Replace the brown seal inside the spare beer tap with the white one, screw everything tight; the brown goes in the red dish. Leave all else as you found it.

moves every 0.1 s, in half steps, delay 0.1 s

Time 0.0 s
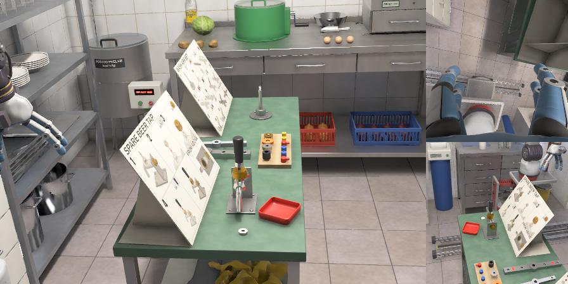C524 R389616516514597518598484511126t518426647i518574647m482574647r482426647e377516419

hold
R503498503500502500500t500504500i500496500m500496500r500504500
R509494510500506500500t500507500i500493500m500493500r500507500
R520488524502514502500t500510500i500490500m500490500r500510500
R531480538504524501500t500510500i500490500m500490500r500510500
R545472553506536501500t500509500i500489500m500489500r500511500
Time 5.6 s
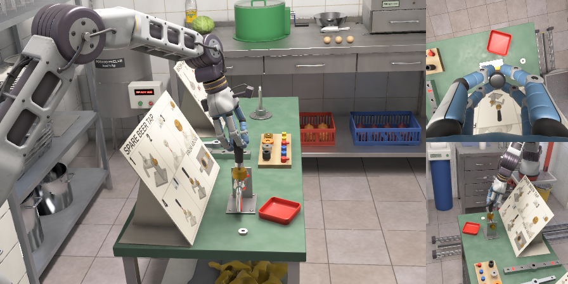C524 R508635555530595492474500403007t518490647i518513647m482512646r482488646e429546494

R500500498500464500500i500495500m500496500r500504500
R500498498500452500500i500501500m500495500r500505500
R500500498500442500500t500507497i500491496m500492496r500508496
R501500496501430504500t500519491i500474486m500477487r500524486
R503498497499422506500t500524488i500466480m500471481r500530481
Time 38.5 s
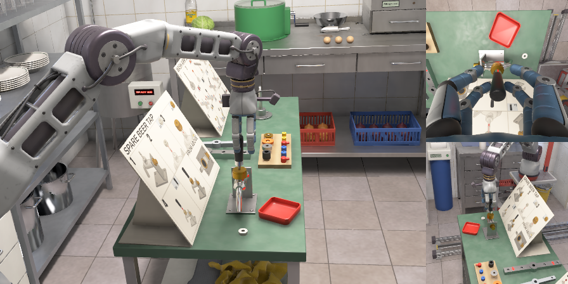C524 R513635555500600500488500401045t519469646i518531647m482520648r482482648e443558494

R501500504502474500500
R500500508502452500500
R498500511500432500500
R495502515500408500500
R493500516502390500500
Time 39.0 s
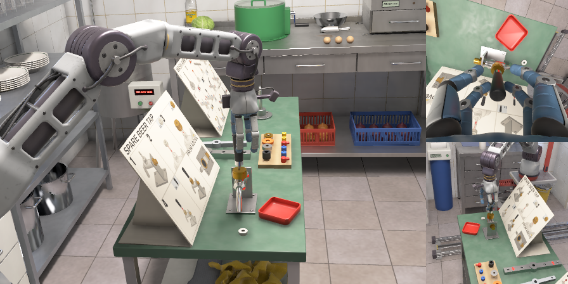C524 R513635556500600500527500404045t519469646i518531647m482520648r482482648e443559495

R489500515502380500500
R487500513500378500500
R484500510500378500500
R483500506502380500500
R482500502502380502500
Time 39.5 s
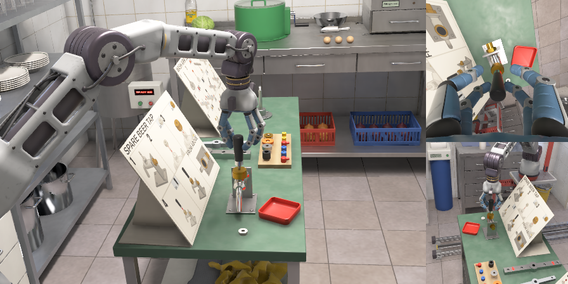C524 R510635559500600500597500476045t519469646i518531647m482520648r482482648e441557496

R482500500500380502500
R483500496500378500500
R484500491502378500500
R487500487502378502500
R489500486500380502500
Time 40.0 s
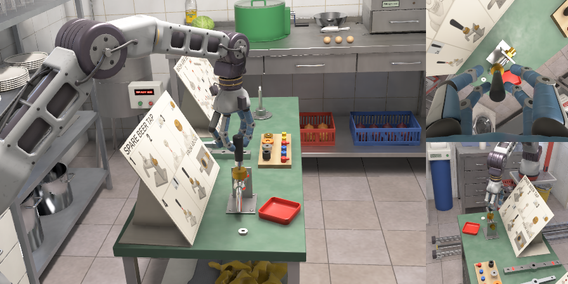C524 R505635558500600501567499574045t519469646i518531647m482519648r482481648e438553495

R492500483500380500500
R496500482500378500500
R502500481500378500500
R506500482500378500500
R509500484500378500500
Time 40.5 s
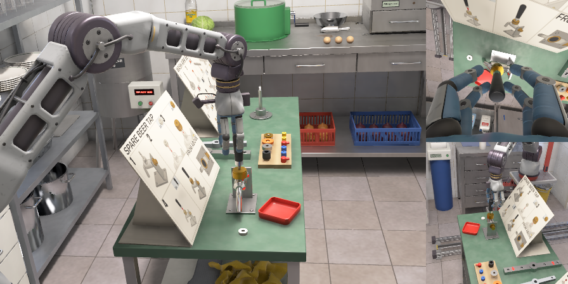C524 R504635554500600500468500595045t519469646i518531647m482519648r482481648e437550492

R511500487500378502500
R514500491502380502500
R517498494502380500500
R518496496500378500500
R518496500500382500500
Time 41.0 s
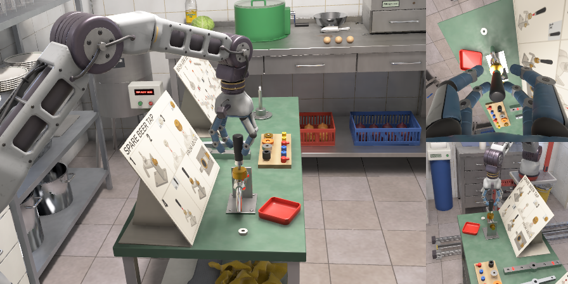C524 R508635551500600501401500517045t519469646i518531647m482519648r482481648e439551491

R515498501500404500500
R509498502500432500500
R505498503500464500500
R502500502502486500500
hold
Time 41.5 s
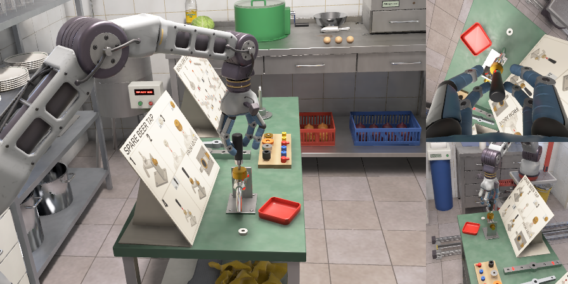C524 R511634551500600500411500455045t519469646i518531647m482519648r482481648e440553492

hold
R500488500
R498478500500504500500
R494474508500526500500
R488480521498550500500
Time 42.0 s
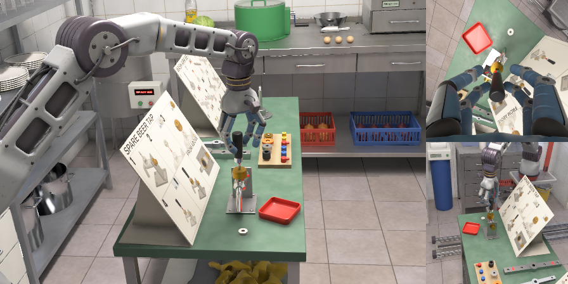C524 R510632551500600501410501457045t519469646i518531647m482519648r482481648e439552491

R481500543498574500500
R475524563500588500500
R470544583500598500500
R468554592500604500500
R467562598500606500500
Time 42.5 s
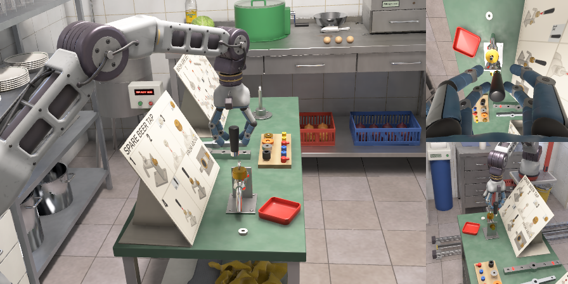C524 R504636566500600500404500528045t519469646i518531647m482519648r482481648e439561502

R468562595500606500500
R473570586500606500500
R480576572500604500500
R488578548500594500500
R492576528500582500500
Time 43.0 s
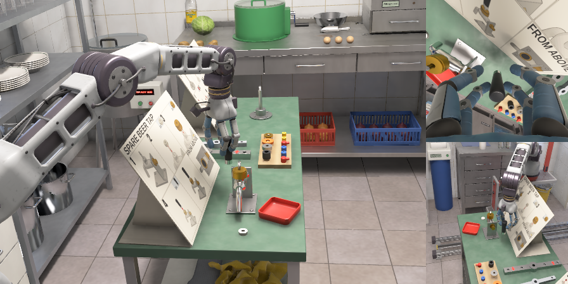C524 R498654588500600500464500593045t519469646i518531647m482519648r482481648e439581516

R497564513502566500500
R500550508502548500500
R501532504500526498500
R500524502500510500500
R500520500500502500500
